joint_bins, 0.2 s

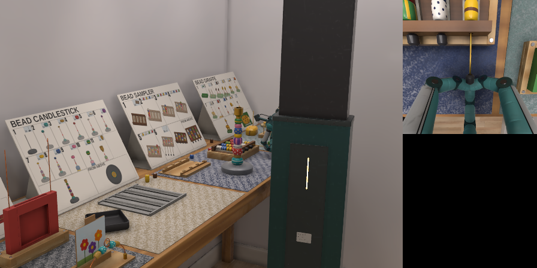R joints -29 -4 91 44 -98 66, 267 214 17, 3 17 -99, 79 -61 -8, 0, tips 0 -6 136, 5 3 137, -7 4 136. Torso joints 799. Base. Camera -1734 -240 560, 91 34 -23, 36 -93 1

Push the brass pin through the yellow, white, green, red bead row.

125 130 127 128 129 131 15 128 128 128 128 128 128 128 128 128 128 128 128 128
